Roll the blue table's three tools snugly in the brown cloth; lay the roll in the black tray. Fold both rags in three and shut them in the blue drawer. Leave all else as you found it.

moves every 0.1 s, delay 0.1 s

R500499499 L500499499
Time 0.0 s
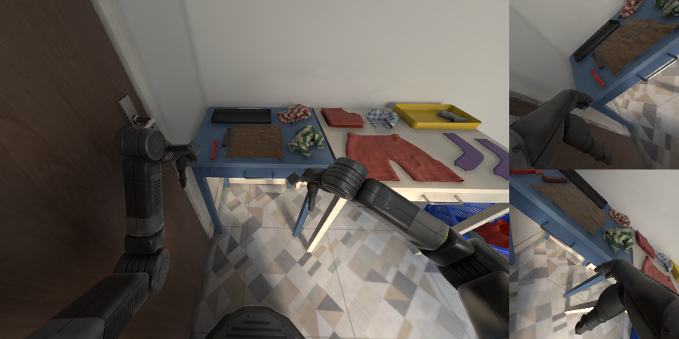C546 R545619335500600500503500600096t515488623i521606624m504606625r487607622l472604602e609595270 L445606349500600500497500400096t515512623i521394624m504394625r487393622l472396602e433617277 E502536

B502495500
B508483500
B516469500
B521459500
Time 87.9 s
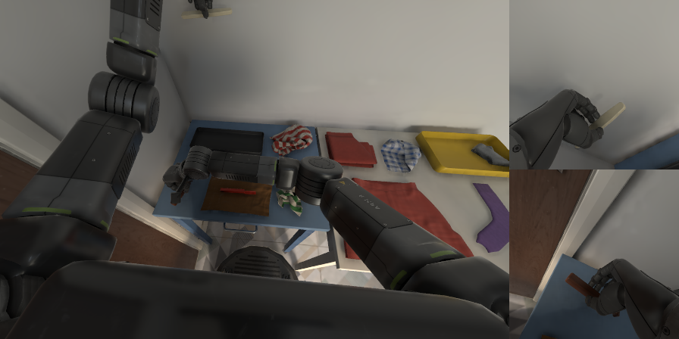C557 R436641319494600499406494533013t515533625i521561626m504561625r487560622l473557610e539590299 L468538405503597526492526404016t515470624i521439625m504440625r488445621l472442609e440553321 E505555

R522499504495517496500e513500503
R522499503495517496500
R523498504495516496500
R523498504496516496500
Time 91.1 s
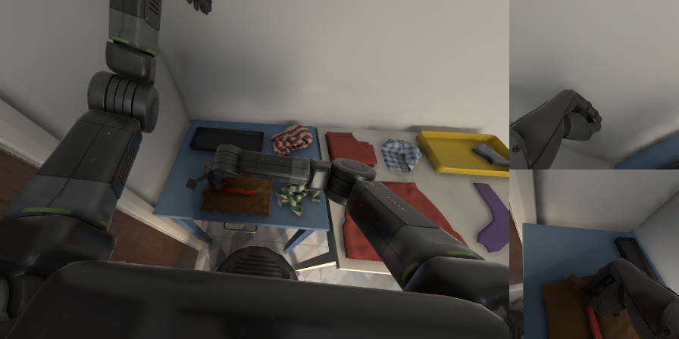C557 R465642324501599485435512575013t515533625i521561626m503561625r488560622l473557610e559593299 L468538405503597526492526404000t515458624i522448625m504450625r488449622l472447609e440553321 E505555

R507500500
R507500500
R507501500
R506501500
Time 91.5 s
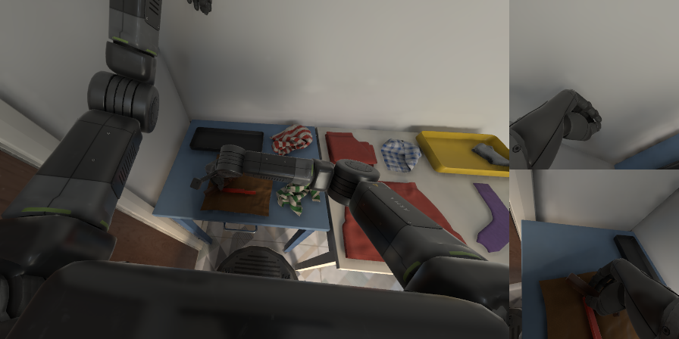C557 R467643324501599485435512575013t515533625i521561626m503561625r488560622l473557610e561593299 L468538405503597526492526404000t515458624i522448625m504450625r488449622l472447609e440553321 E505555

R507501501
R507500500
R507500500
R507500500
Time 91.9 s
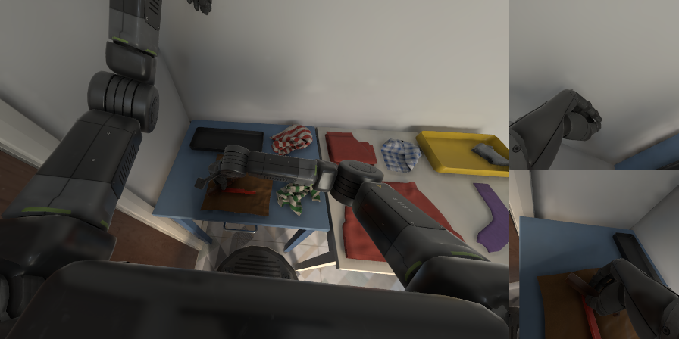C557 R469643324501599485435512575013t515533625i521561626m503561625r488560622l473557610e563594299 L468538405503597526492526404000t515458624i522448625m504450625r488449622l472447609e440553321 E505555

R507501500
R507501500
R507501500
R507500500
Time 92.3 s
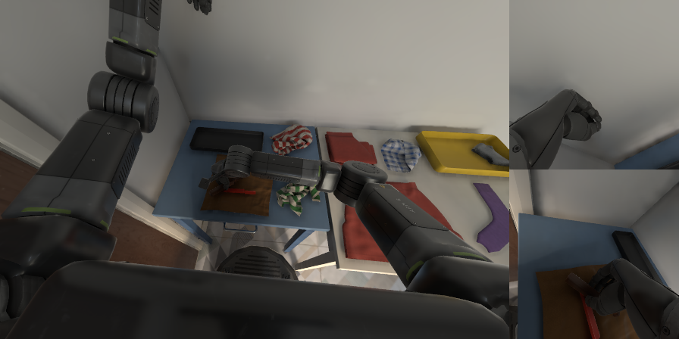C557 R472644325501599485435512575013t515533625i521561626m503561625r488560622l473557610e565594298 L468538405503597526492526404000t515458624i522448625m504450625r488449622l472447609e440553321 E505555

R507501500
R500499499
hold
hold
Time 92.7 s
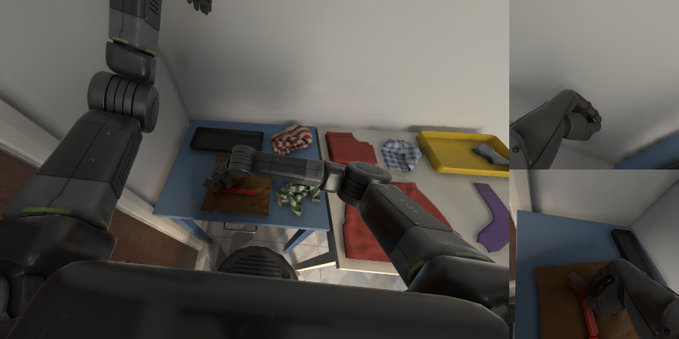C557 R473644325501599485435512575013t515533625i521561626m503561625r488560622l473557610e567594298 L468538405503597526492526404000t515458624i522448625m504450625r488449622l472447609e440553321 E505555

hold
hold
hold
R503496500500504497500
R505493501500507494500
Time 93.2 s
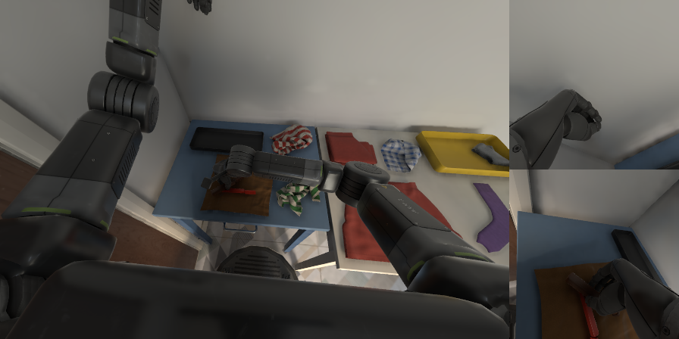C557 R473644325501599485435512575013t515533625i521561626m503561625r488560622l473557610e566594298 L468538405503597526492526404000t515458624i522448625m504450625r488449622l472447609e440553321 E505555

R506491501500509492500
R506491502500510492500
R507493502498513494500
R507496501496515497500
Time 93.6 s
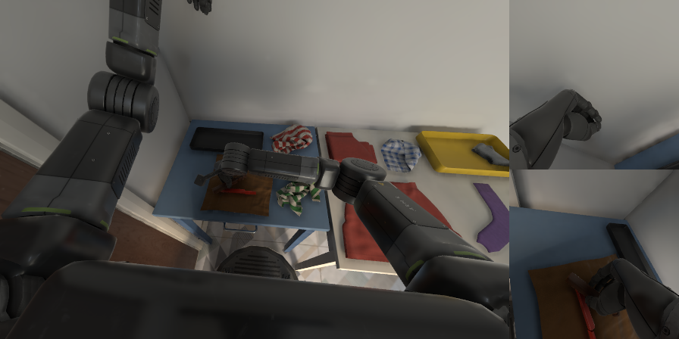C557 R475642326508598484445518582013t515533625i521561626m503561625r488560622l473557610e563592300 L468538405503597526492526404000t515458624i522448625m504450625r488449622l472447609e440553321 E505555

R508499501496516498500
R508499500496517499500
R508498500496517499500
R508498500495517499500t499514496i499490497m501499500
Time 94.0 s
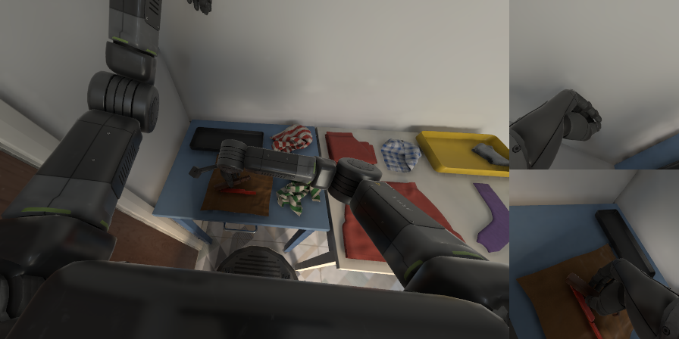C557 R478641326508597477464524590013t515533625i521561626m503561625r488560622l473557610e561593299 L468538405503597526492526404000t515458624i522448625m504450625r488449622l472447609e440553321 E505555

R508498501495517498500
R508499501495517498500
R508499501496516498500e497500500
R508499500496515499500e498500500
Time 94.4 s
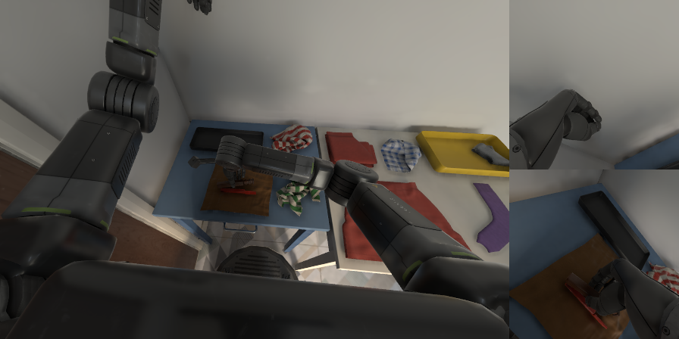C557 R480641327503595469486531594014t514532625i521561626m504561625r488560622l473557610e559594299 L468538405503597526492526404000t515458624i522448625m504450625r488449622l472447609e440553321 E505555

R505502500498510499500e499501500
R503506499e499503498
R501508499e499503498
R500507499500500500500
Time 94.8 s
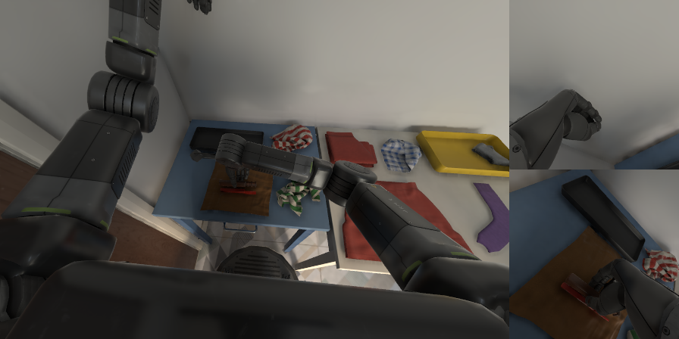C557 R482642327500594466501534594014t514532625i521561626m504561625r488560622l473557610e559594298 L468538405503597526492526404000t515458624i522448625m504450625r488449622l472447609e440553321 E505555

R500504499
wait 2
R501499499
R501500499
R501502499
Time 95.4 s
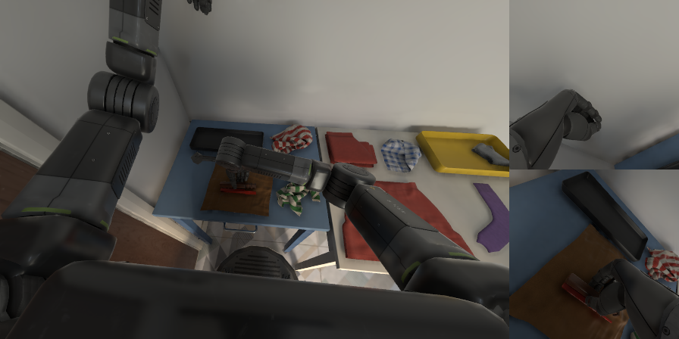C557 R482644327500594466501534594014t514532625i521561626m504561625r488560622l473557610e558595298 L468538405503597526492526404000t515458624i522448625m504450625r488449622l472447609e440553321 E505555

R501502500
R501503500
R501502500
R501503499
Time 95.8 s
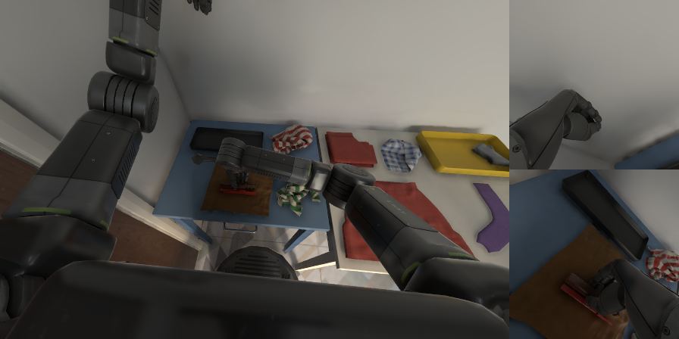C557 R482645327500594466501534594014t514532625i521561626m504561625r488560622l473557610e558596298 L468538405503597526492526404000t515458624i522448625m504450625r488449622l472447609e440553321 E505555

R501502499t501515496
R501502499
R501501499
R501499499
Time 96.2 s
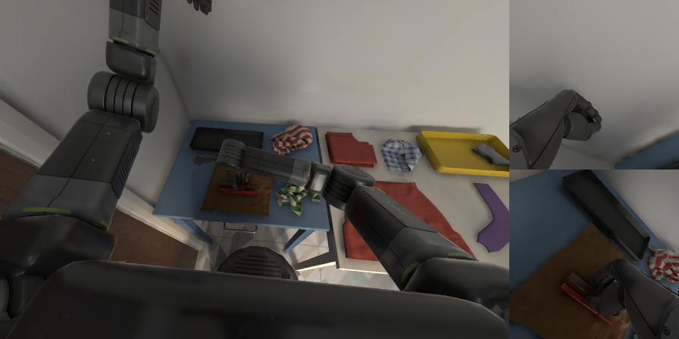C557 R482647327500594466501534594014t514533625i521561626m504561625r488560622l473557610e558596297 L468538405503597526492526404000t515458624i522448625m504450625r488449622l472447609e440553321 E505555

hold
hold
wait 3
Rt500510497i500493498r500498499
Rt500503499i500498499m500499500r500499500
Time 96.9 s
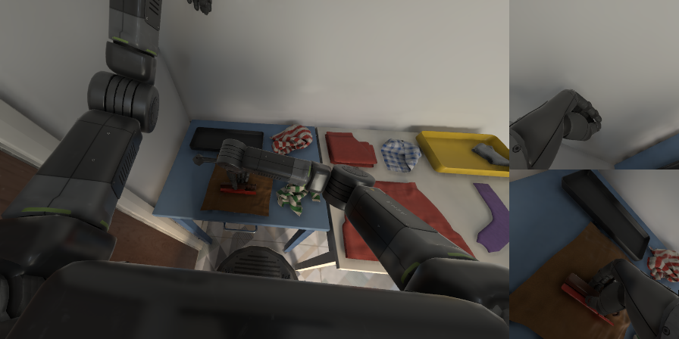C557 R482647327500594466501534594013t515533625i521561626m504562625r488560622l473557610e558596297 L468538405503597526492526404000t515458624i522448625m504450625r488449622l472447609e440553321 E505555

Rt500499500i500501500m500501500r500501500l500501500
Rt500499500i500502500m500502500r500502500l500502500
Rt500499500i500502500m500503500r500502500l500503500
Rt500498500i500502500m500503500r500503500l500503500
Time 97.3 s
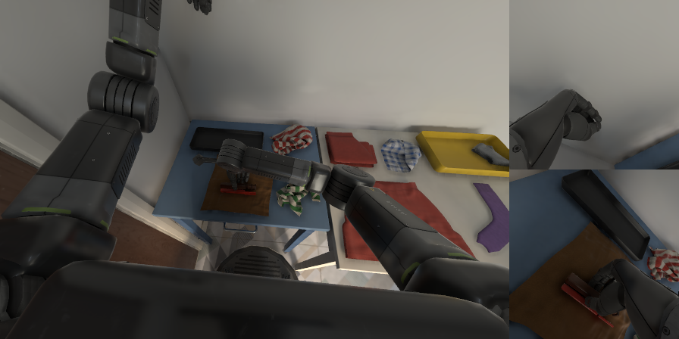C557 R482647327500594466501534594017t515531625i521563626m504563625r488561622l473558610e559596297 L468538405503597526492526404000t515458624i522448625m504450625r488449622l472447609e440553321 E505555

Rt500496500i500503500r500503500l500503500
Rm500500499
Rt500498500m500499500
Rr500501500l500503500
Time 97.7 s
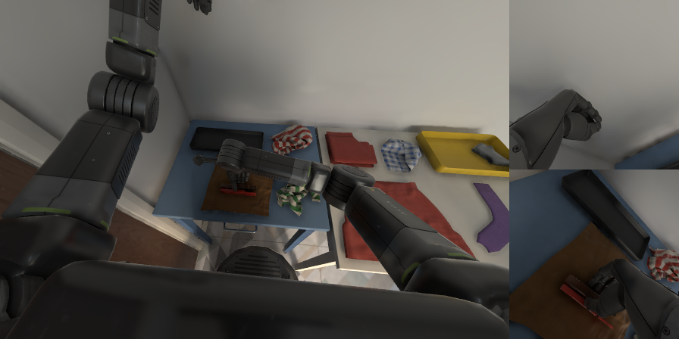C557 R482647327500594466501534594023t515527625i521566626m504565625r488564622l473561610e559596297 L468538405503597526492526404000t515458624i522448625m504450625r488449622l472447609e440553321 E505555

Rt500501499i500499499l500506500
R500498499t500502499i500498499
hold
hold
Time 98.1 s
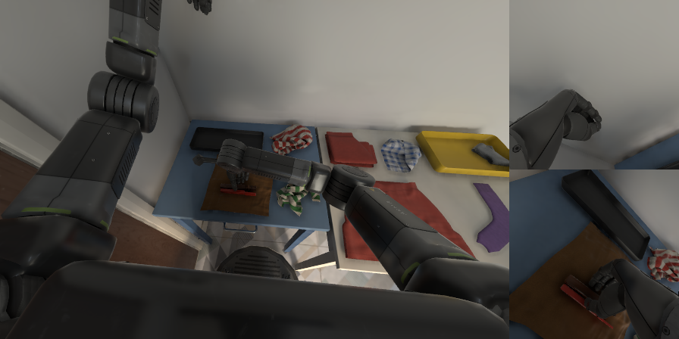C557 R482647327500594466501534594022t515528625i521566625m504564625r488565622l473566610e558596297 L468538405503597526492526404000t515458624i522448625m504450625r488449622l472447609e440553321 E505555

R501497499t500498500i500503500m500503500r500502499l500503500
R501493499
R501489500i500502500r500502500
R501487501
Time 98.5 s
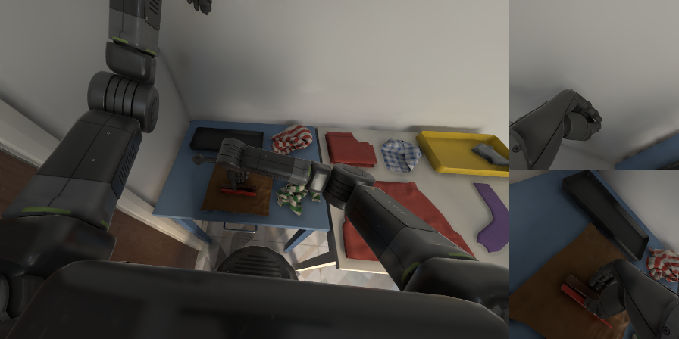C557 R482645327500594466501534594025t514527624i521567625m504567625r488567621l473570610e558596297 L468538405503597526492526404000t515458624i522448625m504450625r488449622l472447609e440553321 E505555

R501486501
R501486500
R504485499t501496500i500503500m500503500r500503500l500503500
R516485495503500501500t501491500i500509500m500509500r500509500l500509500
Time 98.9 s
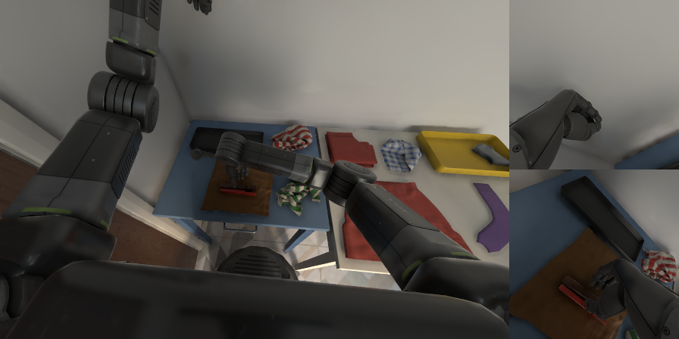C557 R482640327500594466501534594026t514527624i521568625m504567625r487568622l473570610e558594299 L468538405503597526492526404000t515458624i522448625m504450625r488449622l472447609e440553321 E505555

R530484492507500501500t500488500i500511500m500511500r500511500l500511500
R539484490509500500500
R540483490509500500500m500504500
R538483490508500500500e539493495
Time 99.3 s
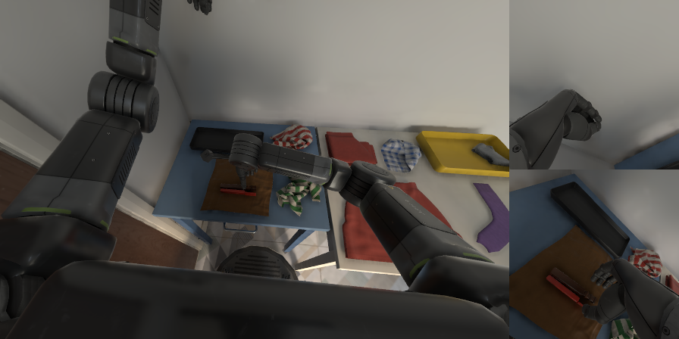C557 R493634325499597475500525597048t515515624i521579625m504578625r487579622l473581610e569594298 L468538405503597526492526404000t515458624i522448625m504450625r488449622l472447609e440553321 E505555

R538483490508500500500
R538483490508500499500
R538483490508500499500
R538483490508500500500
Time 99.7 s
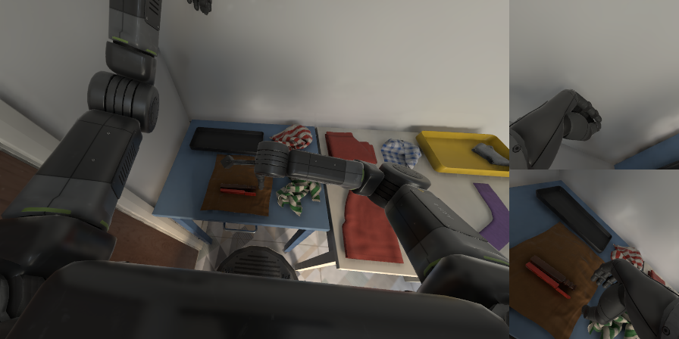C557 R508628322499599486501514599050t515514624i521579625m504579625r487579622l473582610e584592295 L468538405503597526492526404000t515458624i522448625m504450625r488449622l472447609e440553321 E505555

R538483490508499500500
R537484489508499500500
R534485490508500499500e534488483
R521490494
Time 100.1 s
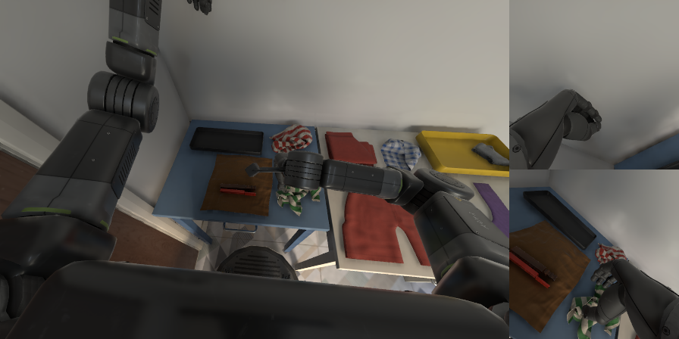C557 R522622319499600497500503600050t515514624i521579625m504579625r487579622l473582610e598589289 L468538405503597526492526404000t515458624i522448625m504450625r488449622l472447609e439553321 E505555

R509495498
hold
R499500499500500500500
R499499499
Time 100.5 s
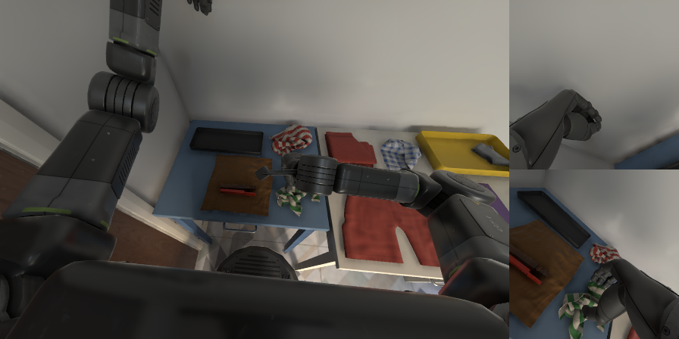C557 R526620318500600500500500600050t515514624i521579625m504579625r487579622l473582610e604587286 L468538405502597526492526404000t515458624i522448625m504450625r488449622l472447609e439553321 E505555

hold
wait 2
R499500500
hold
hold
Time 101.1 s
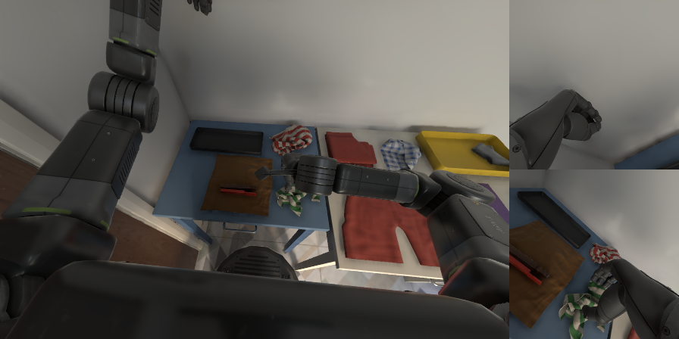C557 R526620318500600500500500600050t515514624i521579625m504579625r487579622l473582610e604587286 L468538405502597526492526404000t515458624i522448625m504450625r488449622l472447609e439553321 E505555

hold
B499500500
B494500500
B485500500
R499498497 B474500500
B464500500
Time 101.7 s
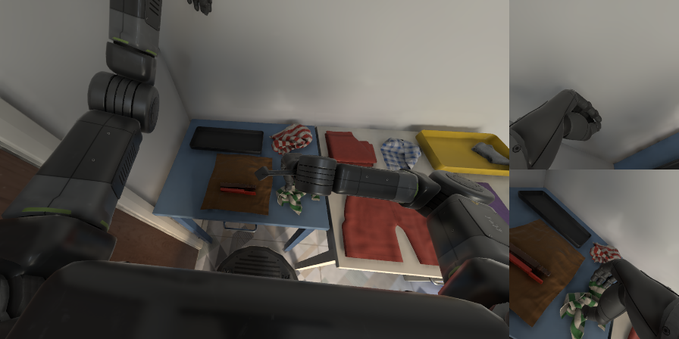C557 R526621318500600500500500600050t515514624i521579625m504579625r487579622l473582610e604587284 L468538404502597525492525404000t515458624i522448625m504450625r488449622l472447609e439553319 E505555

B455500500
B446500500
B440500500
B435500500
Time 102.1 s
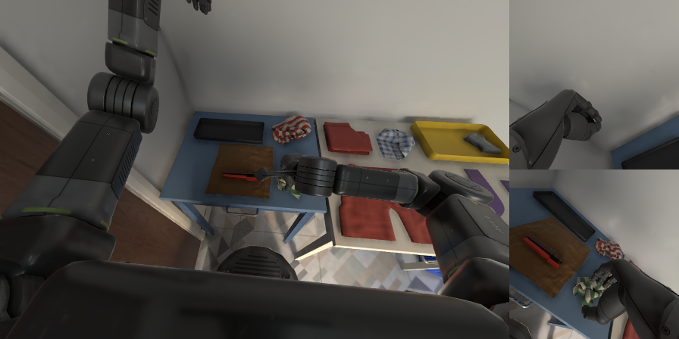C557 R526620317500600500500500600050t515514624i521579625m504579625r487579622l473582610e604587285 L468538404502597526492526404000t515458624i522448625m504450625r488449622l472447609e439553320 E505555

B431500501
B429500501
B428500500
B429500500
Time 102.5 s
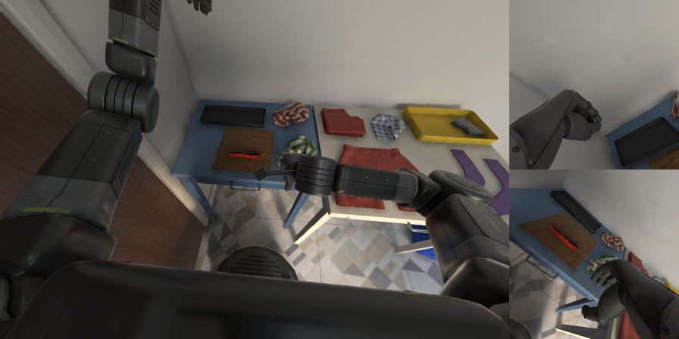C557 R526620318500600500500500600050t515514624i521579625m504579625r487579622l473582610e604587286 L468538404502597525492526404000t515458624i522448625m504450625r488449622l472447609e439553320 E505555

B430500500
B434500500
B440500500
B447500500
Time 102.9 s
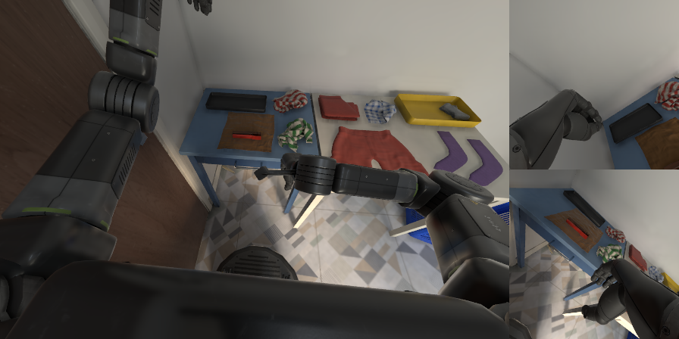C557 R526620318500600500500500600050t515514624i521579625m504579625r487579622l473582610e604587286 L468538405502597526492526404000t515458624i522448625m504450625r488449622l472447609e439553321 E505555

B455500500
B464500500
B474500500
B484500500
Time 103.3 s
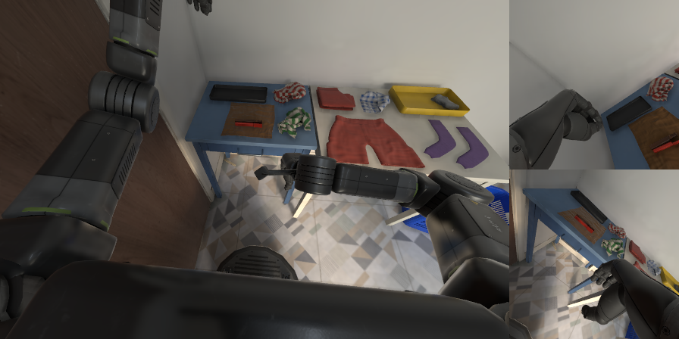C557 R526620319500600500500500600050t515514624i521579625m504579625r487579622l473582610e604587287 L468537405502597526492526404000t515458624i522448625m504450625r488449622l472447609e440553322 E505555

hold
hold
hold
hold
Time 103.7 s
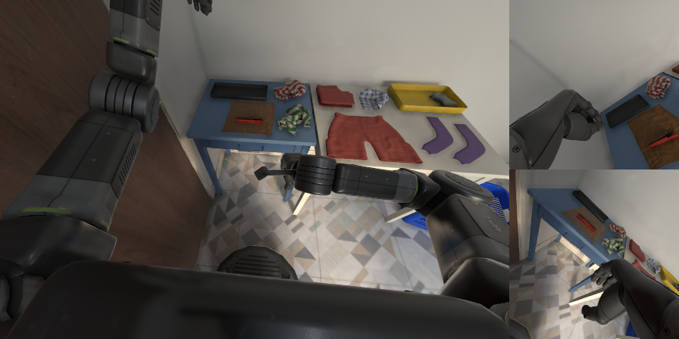C557 R526620319500600500500500600050t515514624i521579625m504579625r487579622l473582610e604587287 L468538405502597526492526404000t515458624i522448625m504450625r488449622l472447609e439553321 E505555

hold
hold
hold
hold
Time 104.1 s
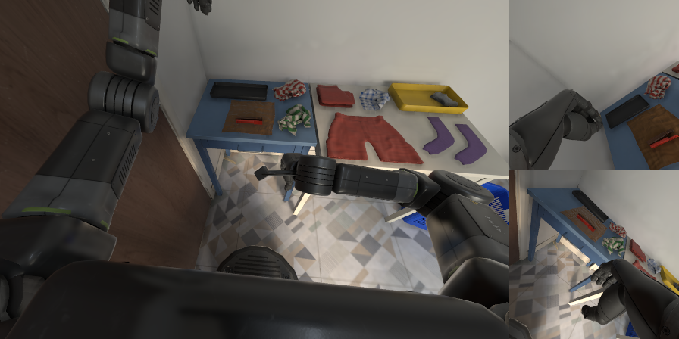C557 R526620318500600500500500600050t515514624i521579625m504579625r487579622l473582610e604587286 L468538405502597526492526404000t515458624i522448625m504450625r488449622l472447609e439553321 E505555

hold
hold
hold
R511498498 L506512495499500501500t500499500i499501500m500499500r500498501l500499500
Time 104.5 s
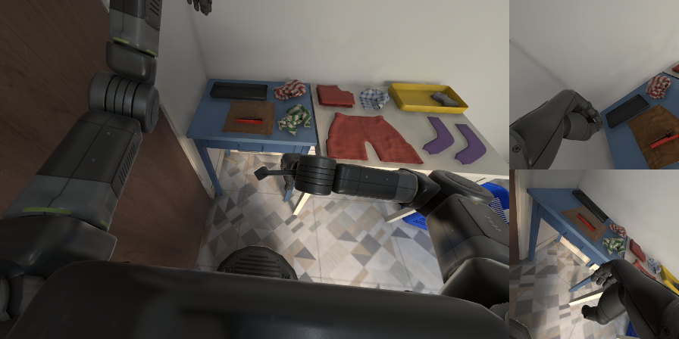C557 R526620318500600500500500600050t515514624i521579625m504579625r487579622l473582610e604587286 L468538405502597525492526404000t515458624i522448625m504450625r488449622l472447609e439553321 E505555

R522497498500499500500 L512526493498500503500t500515503i501485504m499482504r498483504l497486503
R530497499 L516537492497500504500t500539503i502461503m499461504r499460503l497463499
R530496499500499500500 L517536492497500504500t500550498i500455499m500454500r500450498l499460495e496521497
R529497498500499500500 L515535491497499503500t500537495m501468497l503469492e494519497
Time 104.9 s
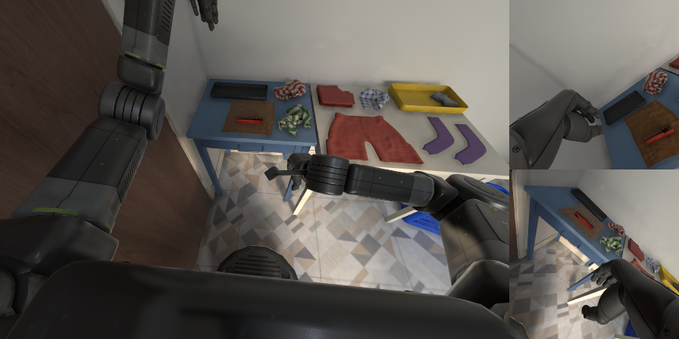C557 R533620318500600500499500600050t515514624i521579625m504579625r487579622l473582610e611585281 L472546403499597523491523403030t515475628i523429629m503430630r486429626l469429612e440559320 E505555

R528497499 L514536491497499503500i498481496m501483497r501483496e497519497
R528497499500499500500 L514535491497500503500m500491497l502493497
R529497499 L515536492497500503500m500495498l501496498
R529497498500499500500 L516535492497500503500
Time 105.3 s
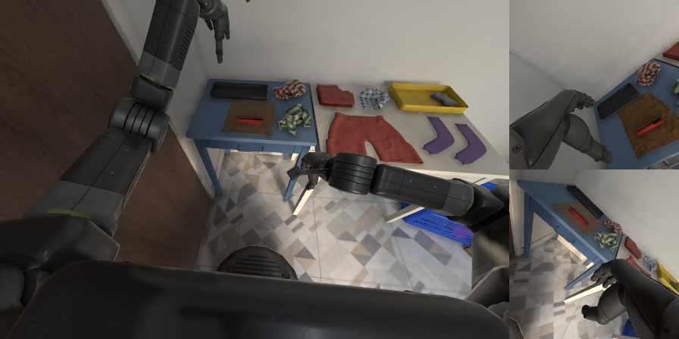C557 R544619318500600500498500600050t515514624i521579625m504579625r487579622l473582610e621580272 L477561400495598520491519402096t515511623i521396625m504396626r487394622l471398604e439567319 E505555

R528497498500499500500 L516535491497499504500m500499500
R527496499 L515535491497500504500
R527496499500499500500 L514535492497500503500
R528497499500498500500 L514536492497500503500
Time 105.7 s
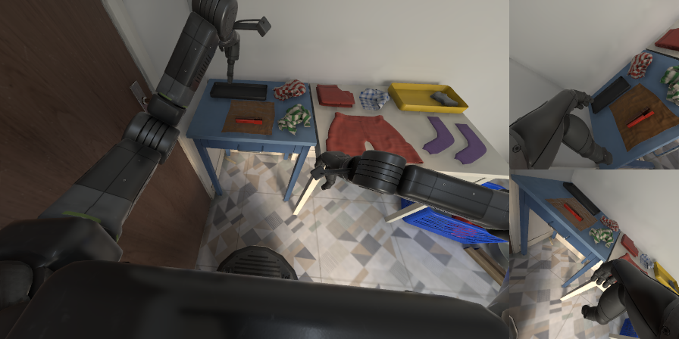C557 R555618318499600500497500600050t515514624i521579625m504579625r487579622l473582610e628574261 L483575397490598516491515402096t515512623i521394624m504394625r487394622l472396602e441575317 E505555

R528497499 L514535492497499503500
R528497499 L514535492497499504500
R528496499500499499500 L514536492497500504500
R528496499 L515536491498500503500
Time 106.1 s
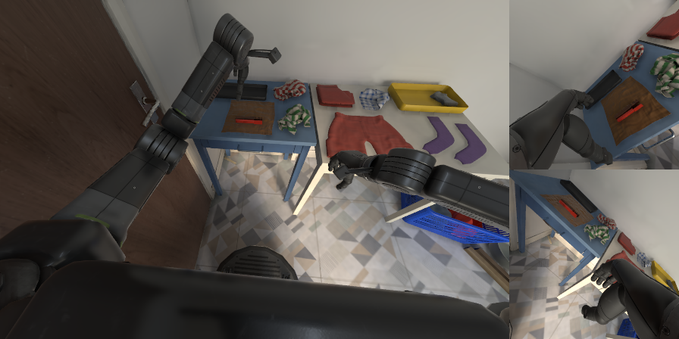C557 R566617318499600500495500600050t515514624i521579625m504579625r487579622l473582610e634567249 L489589394485598511491510401096t515512623i521394624m504393625r487394622l472396602e445582315 E505555

R528496499 L514536491498500503500
R527497498501499500500 L514535492497500503500
R528497499 L514535492497500503500
R528497498500499500500 L515535492497499503500
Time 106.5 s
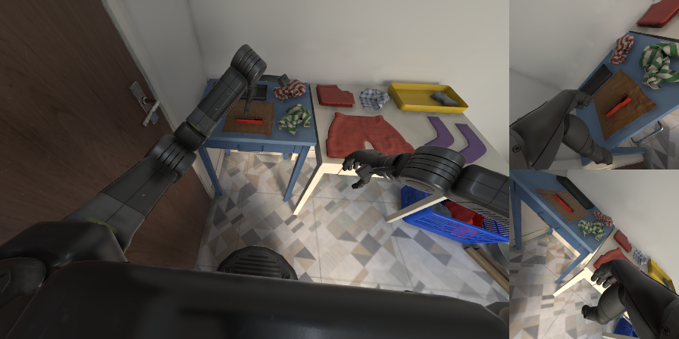C557 R578616318500600500494500600050t515514624i521579625m504579625r487579622l473582610e637561239 L495604391480598508490506401096t515512623i521394624m504393625r487394622l472396602e448588313 E505555

R528496499 L514535492498499503500
R527496499500499500500 L514535492497500504500e512507494
R526496499 L513533492497500503500e511506495
R516497499500499500500 L509521494498500502500
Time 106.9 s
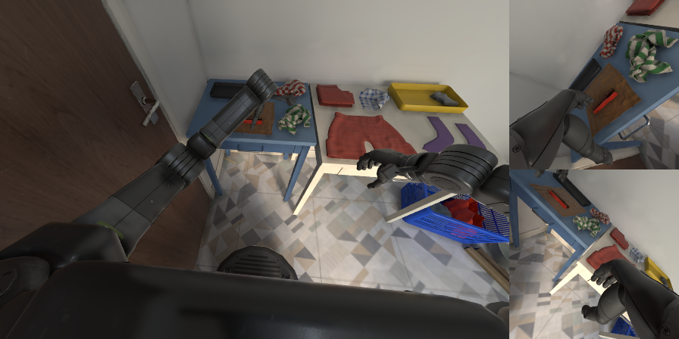C557 R589615317500600500492500600050t515514624i521579625m504579625r487579622l473582610e638555231 L500618388476597504491502400096t515512623i521394624m504393625r487394622l472396602e453592310 E505555

R506499499 L503509497
hold
R499499499
hold
